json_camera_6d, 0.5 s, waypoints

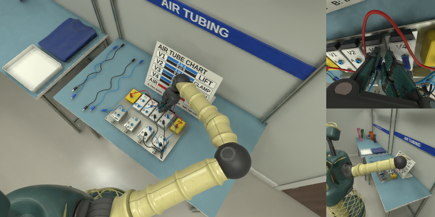R 1 -2 1233, -38 54 75, 40 83 -39, 12. Base. Camera 1191, 0 -43 -90
{"arm": {"position": [0.001, -0.002, 1.233], "rotation": [0.832, -0.149, 0.535, 0.402, 0.826, -0.395], "gripper": 0.012}, "base": [0.000, 0.000, 0.000]}

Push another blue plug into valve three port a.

{"arm": {"position": [0.001, -0.002, 1.232], "rotation": [0.836, -0.153, 0.527, 0.401, 0.826, -0.397], "gripper": 0.027}, "base": [0.000, 0.000, 0.001]}
